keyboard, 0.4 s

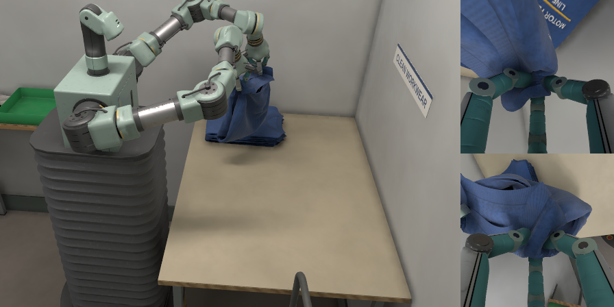R 64 757 1492, 21 89 40, -81 39 -44, 9, tips 0 -16 144, 5 6 143, -12 5 143. L 149 757 1642, 22 89 40, -88 0 48, 8, tips 0 17 144, 17 -4 143, -1 0 144. Base. Camera 1936, 2 58 81, 100 -4 0

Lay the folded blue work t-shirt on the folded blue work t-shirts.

R> w1 L> w1 z6 B -5 14 13.3
